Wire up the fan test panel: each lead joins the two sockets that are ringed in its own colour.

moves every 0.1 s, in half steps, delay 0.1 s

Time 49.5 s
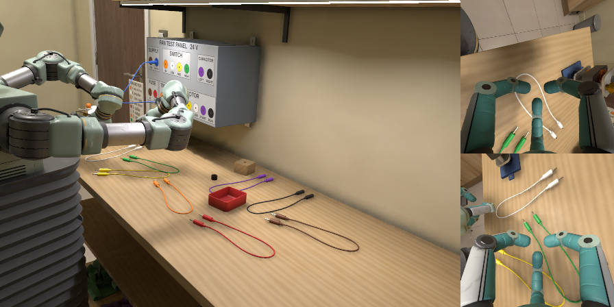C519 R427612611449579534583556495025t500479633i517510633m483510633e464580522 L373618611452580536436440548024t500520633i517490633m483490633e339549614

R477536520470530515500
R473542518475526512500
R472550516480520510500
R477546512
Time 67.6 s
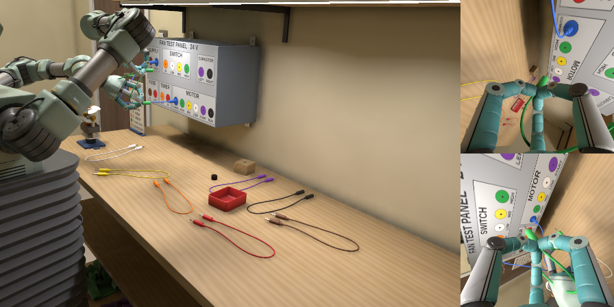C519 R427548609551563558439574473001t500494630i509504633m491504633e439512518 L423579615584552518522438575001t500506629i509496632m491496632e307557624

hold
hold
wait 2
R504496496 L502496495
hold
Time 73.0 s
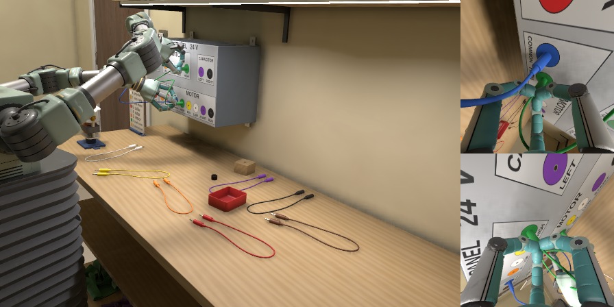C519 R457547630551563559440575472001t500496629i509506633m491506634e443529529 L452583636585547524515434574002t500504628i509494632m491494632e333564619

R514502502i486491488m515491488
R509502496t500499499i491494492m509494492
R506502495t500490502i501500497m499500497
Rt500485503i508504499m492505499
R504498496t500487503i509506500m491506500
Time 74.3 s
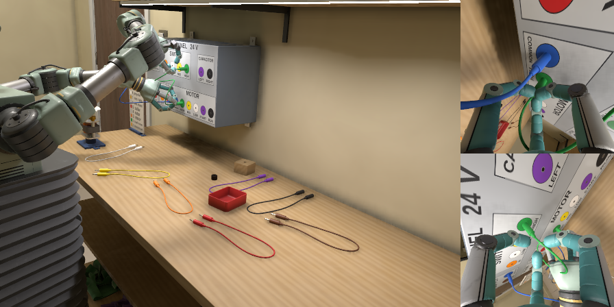C519 R450545623552562559440575473024t500480633i517510633m482510633e445525525 L452583636585547523516434574002t500504627i509494631m491493631e333564620

R406484415e485436452
R406490406e483436448
R409494402499500503500e480438445
R425502403503502510500
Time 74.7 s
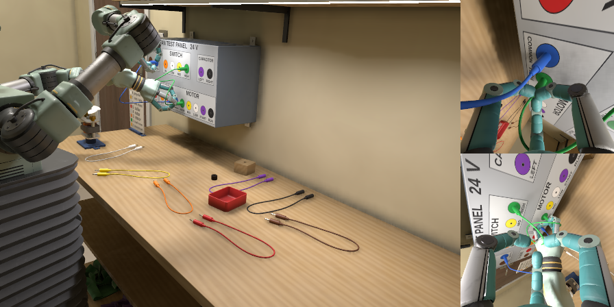C519 R434543609552562559440576473024t500480633i517510633m482510633e443515517 L452583636585547523516434574002t500504627i509494631m491493631e333564619

R441508409509506518500 Lt500497500i486509491
R461512421516510528500 L505504506t500501501i491506494m509506494
R475516432521514534500 L501504502t500509504i501501499m500501499
R487518442523514538500 L500504500t500515505i507497501m493497501
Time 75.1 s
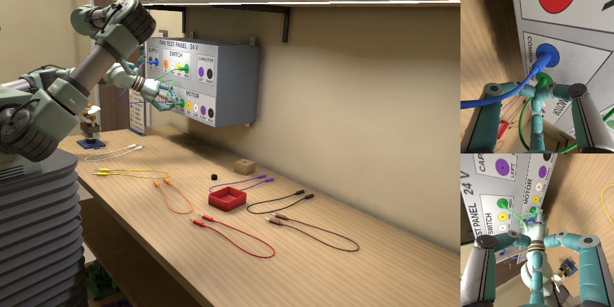C519 R424545594547563562432571481024t500480633i517510633m482510633e442507507 L452583636585546524515434574002t500505628i509494631m490494631e333564619

R491516446521516539500 L498502501t500515505i509495502m492496502
R495516449520514539500 Lt500513505m492495502
R496514451520516541500 L495494494t500504501
R498514454519516542500 L489488492i501500500m499499500
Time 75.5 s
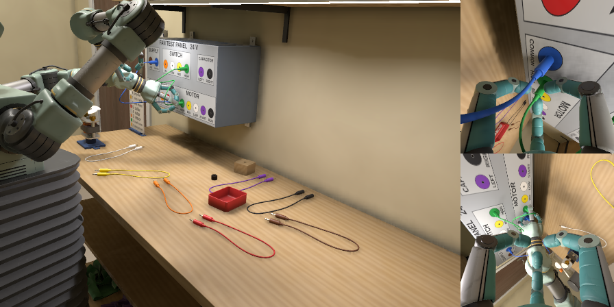C519 R423548586539564566416555496024t500480633i517510633m482510633e447506497 L453584637585547524515434574025t500521633i517490633m483490633e333564620

R501516457519516542500 L484488490t500499500
R504518462516516541500 L471490483t500499500e479490506
R507520465514516542500 L459492471
R508518467512516543500 L438490455m501501500
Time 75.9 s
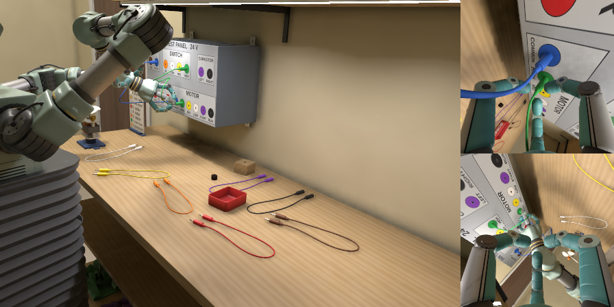C519 R422551579529565570406532509024t500480633i517510633m482510633e454510489 L450582635585546524515434574025t500520633i518490633m482490632e330563620

R506518468511516544500 L417488441
R506518468511516544500 L400486429
R505518469510516542500 L389486421e410486511
R507516470508516543500 L385490416m501498500
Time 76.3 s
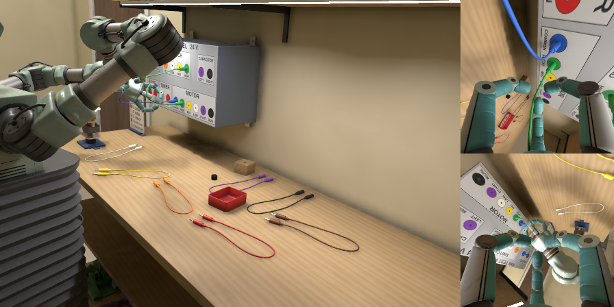C519 R424555574519567572402506520024t500480633i517510633m482510633e461515482 L436581626585546525515434574024t500520633i518490633m482492633e319562623

R505518471506518544500 L385494412499502503500
R506518472504518545500 L389504410499500512500m500497500
R506518472502518544500 L398510410497500521500
R507518474500518545500 L413516418494498532500m499499500e479444490
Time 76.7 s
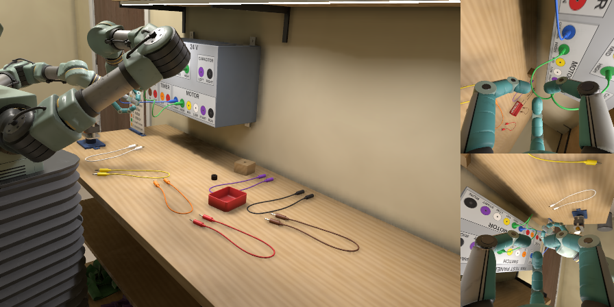C519 R425558569509567573406481529024t500480633i517510633m482510633e466521475 L417581611584549525516434574024t500520633i518490633m483490633e305559624

R509518473500518545500 L429522428491498540500
R508520476497518544500 L442524437490496547500m500501500
R507520474497518544500 L449526443489496550500
R505520475494518543500 L456526446489496550500
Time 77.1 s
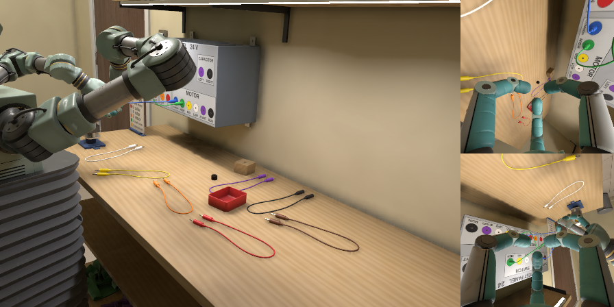C519 R426562565499569573418458539024t500480633i517510633m482510633e470527469 L405585600570567523529443577024t500520633i518490633m483490633e302550622

R506516477495518540500 L460524451490496547500
R503510483496512529500 L473516464494496532500
L484506481497498517500
hold
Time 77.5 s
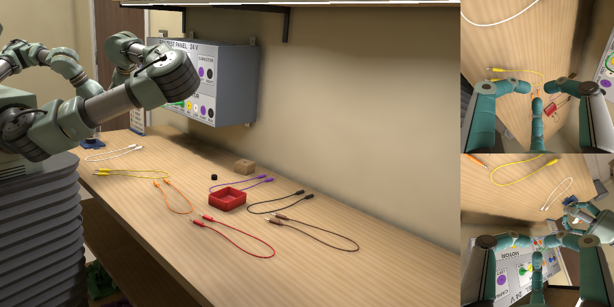C519 R427565562491569572433443547024t500480633i517510633m482510633e473533464 L398590592551583521539455580024t500520633i518490633m483490633e309541619

hold
L498498501
hold
hold
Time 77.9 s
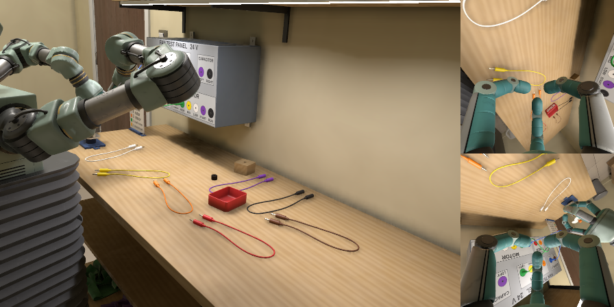C519 R426565562490569571434442547024t500480633i517510633m482510633e473533463 L398590592550584521540456580024t500520633i518490633m483490633e310540619

L499498498
R496498500
hold
hold
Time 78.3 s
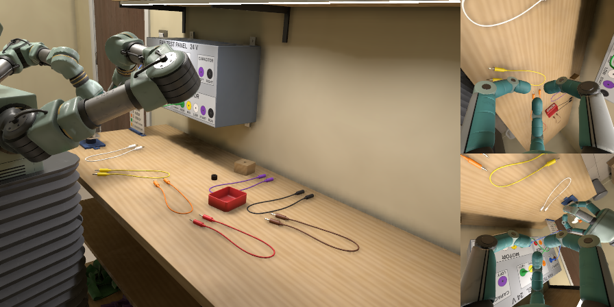C519 R426565562490569571433442547024t500480633i517510633m482510633e473533463 L398590592550584521540456580024t500520633i518490633m483490633e310540619

hold
hold
hold
R501504493495506513500 L488508484496498515500
R504512485492514529500 L479518470494496532500
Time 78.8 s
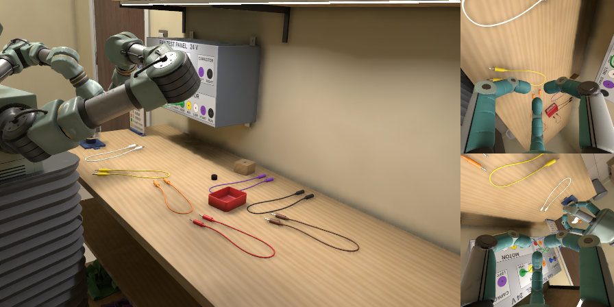C519 R426565562490569571433442547024t500480633i517510633m482510633e473533464 L398590592550584521540456580024t500520633i518490633m483490633e310540619

R505518479490518538500 L472526458491496545500
R506520477489520541500 L473530455490496547500
R506520477487520542500 L476532456490496547500
R505520478485520541500 L479534457490496547500
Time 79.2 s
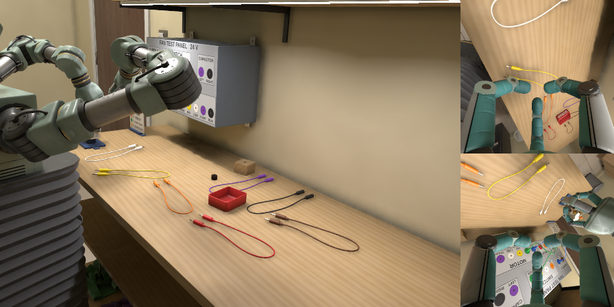C519 R427568559484570569449434555024t500480633i517510633m482510633e474537460 L394594586531593518546468583024t500520633i518490633m483490633e318536616

R504518480484520539500 L481536458490496547500
R504518480482520540500 L488540457490494547500
R504520480481520538500 L504542462490494547500
R504522480479520539500 L522542471490496547500
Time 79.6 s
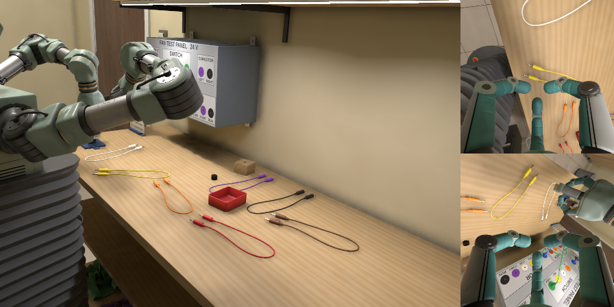C519 R428571556475571565473430566024t500480633i517510633m482510633e476541456 L390601579504599513550487586024t500520633i518490633m483490633e331535612

R504520480478520537500 L542534486490496547500
R504520480477522536500 L556526501492496546500
R502520481477522534500 L567520514492496546500
R502522481474522533500 L571520523492496546500
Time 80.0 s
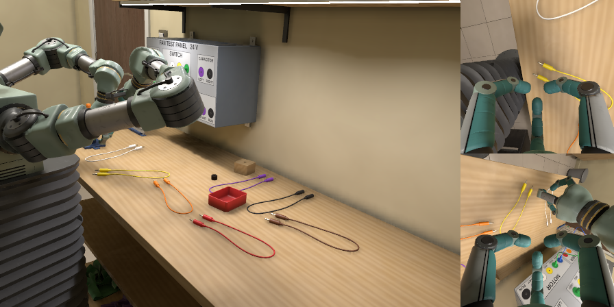C519 R429575552466572560497435576024t500480633i517510633m482510633e476544453 L395607576475597507549506587024t500520633i518490633m483490633e349537605

R502520481474520533500 L569530526491496545500
R503520483475520530500 L565544528492496542500
R503520483474520529500 L540560523494496534500
R503522483471522528500e500502496 L513572513495498525500
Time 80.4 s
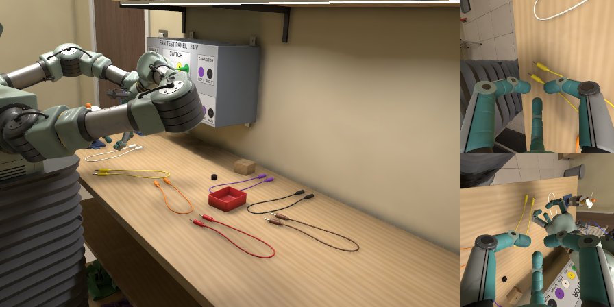C519 R430580549459573554519449584024t500480633i517510633m482510633e477547452 L406612580450586501542523588024t500520633i518490633m483490633e369542590

R500522482469522528500 L488568508498498514500
R500522482469522528500 L479554503
R500522482469522527500 L483532502
R504524480468524525500
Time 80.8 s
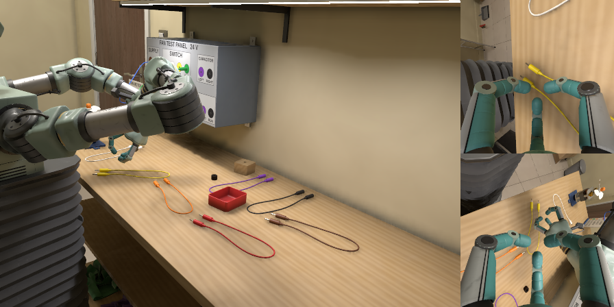C519 R430584546452574547537468587024t500480633i517510633m482510633e477547451 L407624582440580499538530588024t500520633i518490633m483490633e376552585

R504526480467524523500
R504526480464524522500
R502526481464524522500
R503526483463524520500
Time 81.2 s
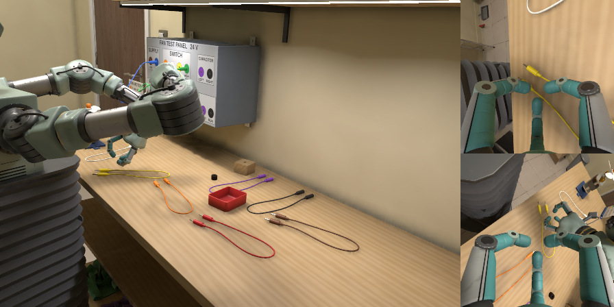C519 R431588542447575539552492585024t500480633i517510633m482510633e477548451 L407626581440580499538530588024t500520633i518490633m483490633e376553586

R502526481464524518500
R502526481464524518500
R504528480463524516500
R504528480462524514500
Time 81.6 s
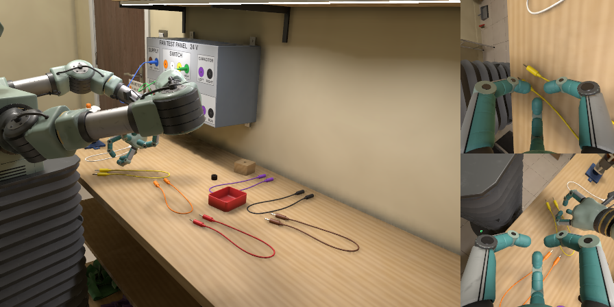C519 R432593539443576531563516576024t500480633i517510633m482510633e477548451 L407626582440580499538530588024t500520633i518490633m483490633e376553586

R503530479461524512500
R503530479461524511500e506512513
R502532477461524511500e508520512
R504532476460526509500e506516513
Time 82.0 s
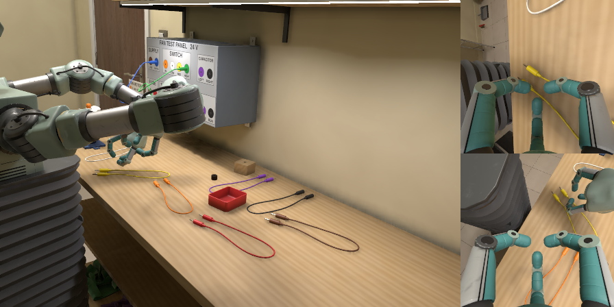C519 R433599535441578522571537560024t500480633i517510633m482510633e477548453 L407626582440580499538530588024t500520633i518490633m483490633e376553586

R504534476462526508500e504512509
R505536473461526506500e504516509
R505540473460526504500e506520508
R505542471461526502500e504514509
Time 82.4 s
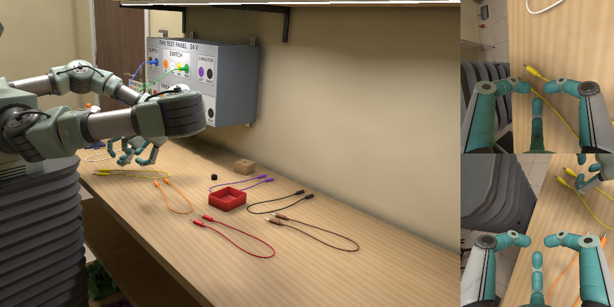C519 R434605531439578513576553539024t500480633i517510633m482510633e478551454 L407626582440580499538530588024t500520633i518490633m483490633e376553586

R505546469462526501500e504514507
R506546466464524500500e504518503
R505544469469520500500e504522500
R505538473475516499500
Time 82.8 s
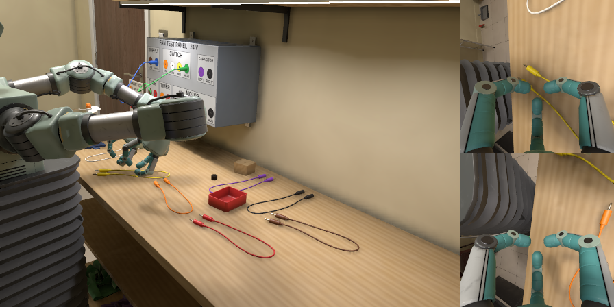C519 R435613526439579504579560514024t500480633i517510633m482510633e479554454 L407626582440580499538530588024t500520633i518490633m483490633e376553586

R503524483484510499500
hold
hold
R496498497
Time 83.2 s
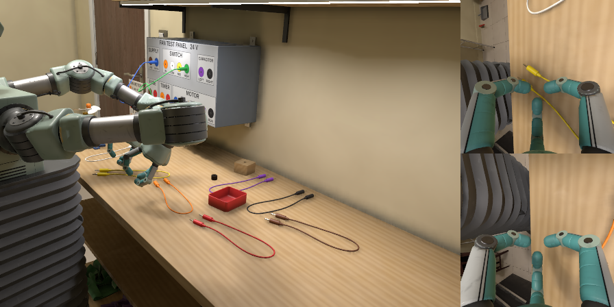C519 R436618522439580500580561501024t500480633i517510633m482510633e479556454 L407626581440580499538530588024t500520633i518490633m483490633e376553586

hold
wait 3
R496496502 L493498499
L491498500
hold
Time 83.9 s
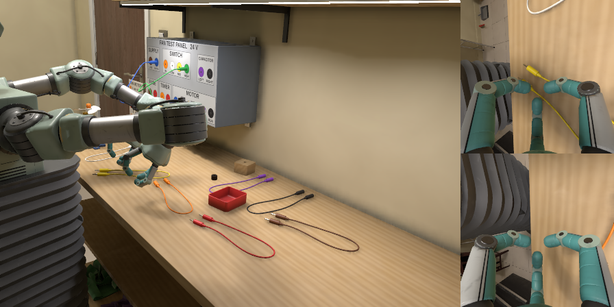C519 R436618522439580499580561501024t500480633i517510633m482510633e479556454 L406626581440580499538530588024t500520633i518490633m483490633e376553586

hold
hold
L485508501500504500500
L472520503500506500500
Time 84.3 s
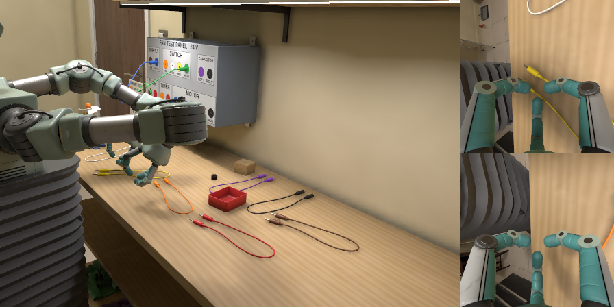C519 R436618522439580499580561501024t500480633i517510633m482510633e479556454 L406626582440580499538530588024t500520633i518490633m483490633e375553587

L460534504500510500500
L455538504499512498500
L459536503
L466530503499506498500
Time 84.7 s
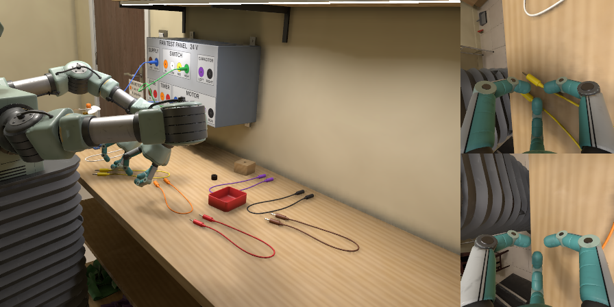C519 R436618522439580499580561501024t500480633i517510633m482510633e479556454 L400631583440580502543530585024t500520633i518490633m483490633e372555591

L476522501
R497498499 L483516502500502500500
L488508499
hold
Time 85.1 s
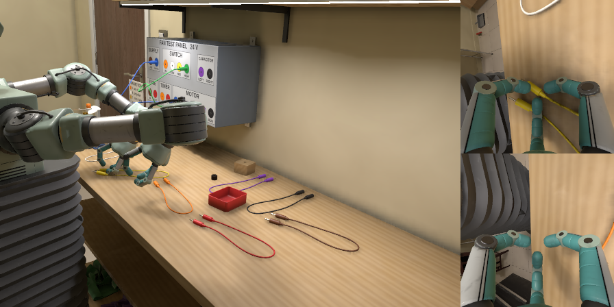C519 R436618522439580499580561501024t500480633i517510633m482510633e479556454 L397635583440580503545530584024t500520633i518490633m483490633e370557595

Lm499500500
L496502500t500496500i496502500m503502500
Lt500495500i495502500
L496504500t500495500i495502500m503503501
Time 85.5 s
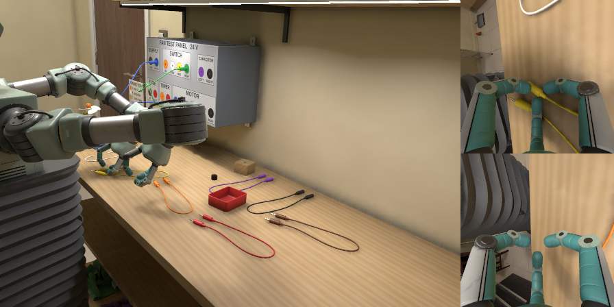C519 R436618522439580499580561501024t500480633i517510633m482510633e479556454 L396635583441580503545530584020t500518633i516491633m485490632e369557595

Lt500495500i495503500m503503501
Lt500496500i495503500m504504500
Lt500496500i495503500m504504500
Li499500500m502503500
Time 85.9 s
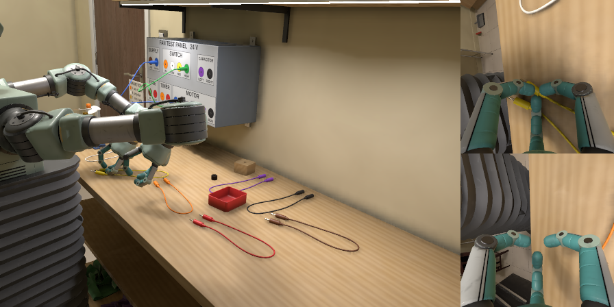C519 R436618522439580499580561501024t500480633i517510633m482510633e479556454 L397636583440580503545530584011t500513633i511494633m488491633e369557595

Lt500496497i494504496m505505496
Lt500495497i493504495m506506495
Lm506505495
Lm506506495
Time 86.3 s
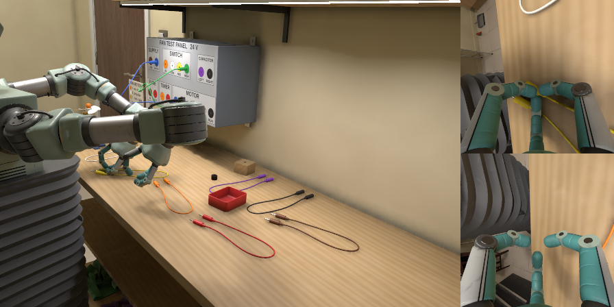C519 R436618522439580499580561501024t500480633i517510633m482510633e479556454 L397636583440580503545530584007t500512633i507495631m489491634e369557595

Lt500495496i496503498m507506494
Lt500494496m508507494
Li496503498m508507493
hold
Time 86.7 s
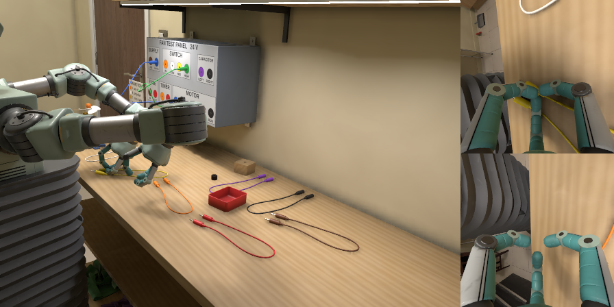C519 R436618522439580499580561501024t500480633i517510633m482510633e479556454 L396636583440580503545530584006t500511633i506496629m489491634e369557595

L496496500t500493495i495504497m510508492
L496488500
L496478500t500491494i494503497m511509491
L496466500i494504496m509507493
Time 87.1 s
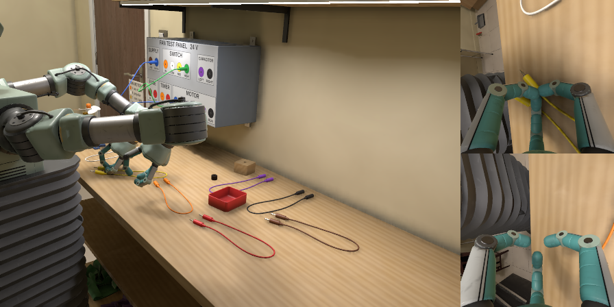C519 R436618522439580499580561501024t500480633i517510633m482510633e479556454 L396635583440580503545530584001t500510632i504498629m492493632e369557595

L496450497t500493495i495503497m508506494
L496436491501502502500m508507494
L490422467501510502500
R496496502 L477420440502518504500
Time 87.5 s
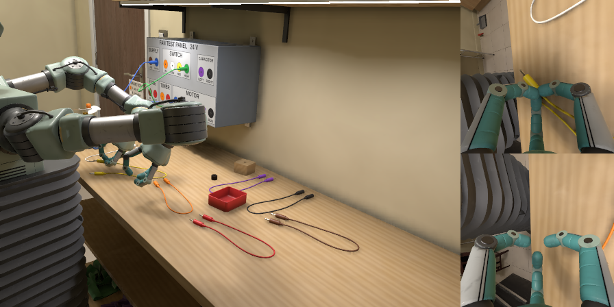C519 R436618522439580499580561501024t500480633i517510633m482510633e479556454 L396627582440580504545530584001t500510633i504498629m492493632e368552594

R488494517500502500500 L448430427504526503500
R480490537 L416446434504532504500t500492495i494503497
R468486565500506500500 L388462459504536504500
R457480588499508498500 L374472484503538505500t500491494i493504495m510507492
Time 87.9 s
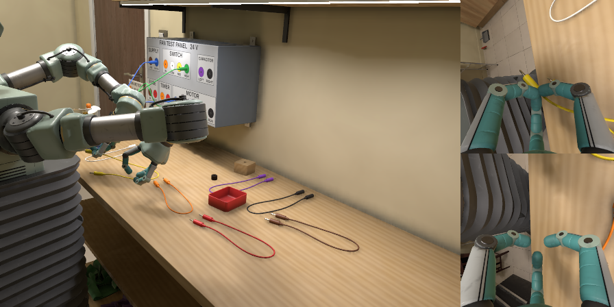C519 R435618525439579500579561500024t500480633i517510633m482510633e480555457 L387616572440579515557529577001t500510633i504498629m492494632e366541592

R449478608500514500500 L375478504503534505500t500490493i492505494m511508491
R442476618502516499500 L383482511502528504500t500489492i490506493m513509489
R440480621502518499500e488488615 L405484511502518504500
R435488621502518499500e484500617 L430488508501510502500t500490493i492505494m511508491
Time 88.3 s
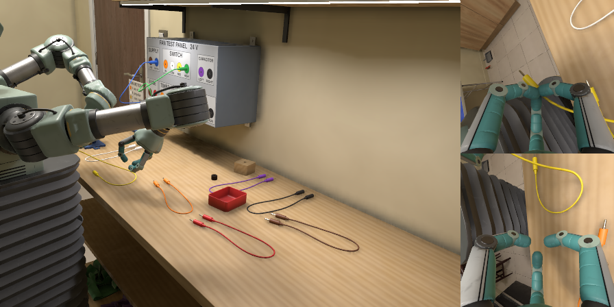C519 R426614544440580504580560494024t500480633i517510633m482510633e479551473 L367612572443577528570529565000t500510633i504498630m492494633e357534597

R431506617500516500500 L460492504501504502500t500492494i494504496m509507493
R428528607501514502500
R435546577502510499500
R447556546502508499500
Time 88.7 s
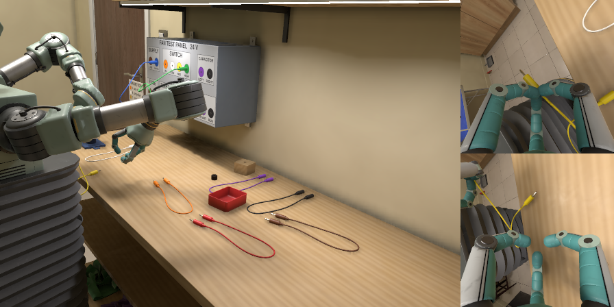C519 R415616564440580509579560487024t500480633i517510633m482510633e476551493 L360611573443576530572529563000t500510633i504498630m492494633e352532600

R465552520
R476540505
R487522500
hold
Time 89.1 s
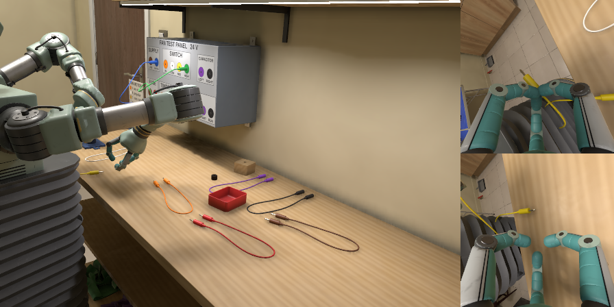C519 R409625568441580511579560485024t500480633i517510633m482510633e474555501 L360611573443576530572529563000t500510633i504498630m492494633e352532600

hold
R497498499
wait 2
R500498500 L500498500
R503498501 L503498501 B498501500
R508498503 L507498501 B496503500
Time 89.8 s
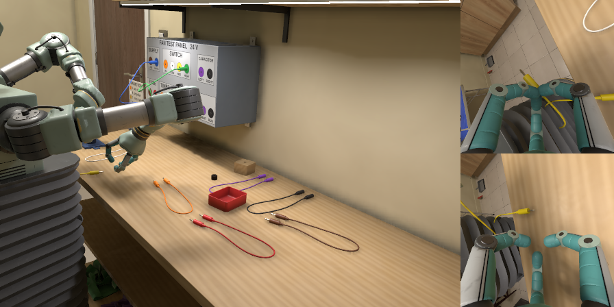C519 R409626568441580511579560485024t500480633i517510633m482510633e474556502 L361611573443576530572529563000t500510633i504498630m492494633e352532600

R513496503 L512498501 B495505500
R517496503 L515498504 B493507500
R522498505 L522498505 B491508500
R527498505 L528498506 B490509500
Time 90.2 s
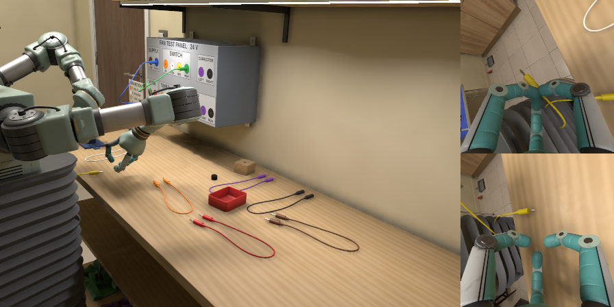C519 R409626568441580511579560485024t500480633i517510633m482510633e472556501 L360611573443576530572530563000t500510633i504498630m492494633e351532599

R529496505 L531496505 B489509500
R535498507 L535498507 B488510500
R536498509 L535498507 B488510500
R535498507 L535498507 B488511500
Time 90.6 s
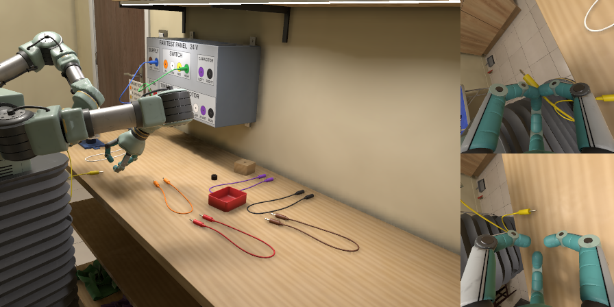C519 R408626568441580511578560485024t500480633i517510633m482510633e467558498 L360611573442576530572530563000t500510633i504498630m492494633e347532595

R536498509 L536498509 B488511500
R535498507 L535498507 B488511500
R532496506 L532498506 B489510500
R529496505 L529498505 B490509499
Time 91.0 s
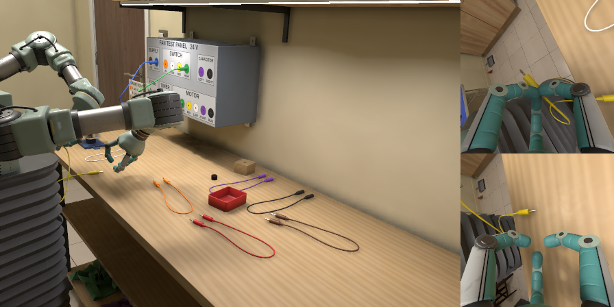C519 R408626568441580511578560485024t500480633i517510633m482510633e461559496 L360611573442576530572530563000t500510633i504498630m492494633e344532591

R527498505 L526498507 B491507499
R522498505 L522498505 B493506500
R518498505 L517498503 B495505501
R511498504 L513498503 B496504500
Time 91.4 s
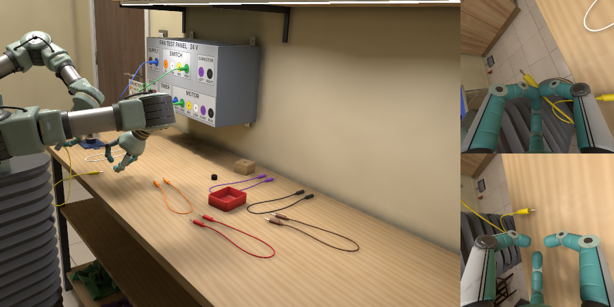C519 R409626567441580511578560485024t500480633i517510633m482510633e456560494 L360611573443576530572530563000t500510633i504498630m492494633e342532587

hold
R500498500
hold
hold
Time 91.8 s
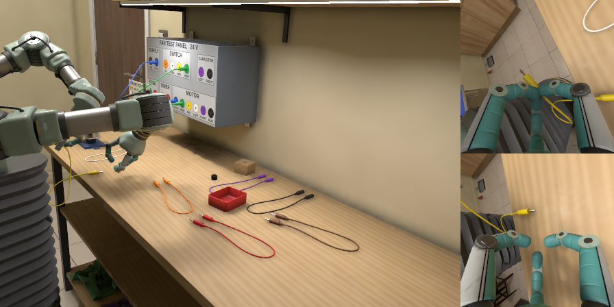C519 R409626568441580511579560485024t500480633i517510633m482510633e455560494 L360611573443576530572530563000t500510633i504498630m492494633e341532586

hold
hold
hold
R501478497500504500500e502500495
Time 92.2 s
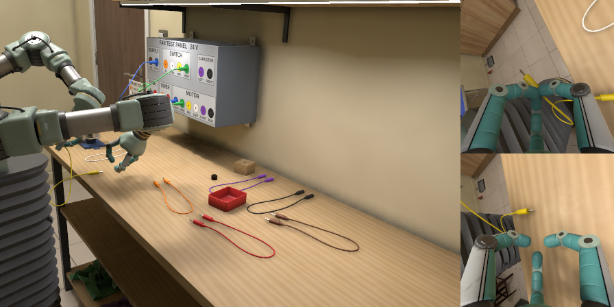C519 R409626568441580511578560485024t500480633i517510633m482510633e455560494 L361611573443576530572530563000t500510633i504498630m492494633e341532586

R509460496500508500500e505500484
R530438488500516500500
R551428481500524500500
R570424474500532500500
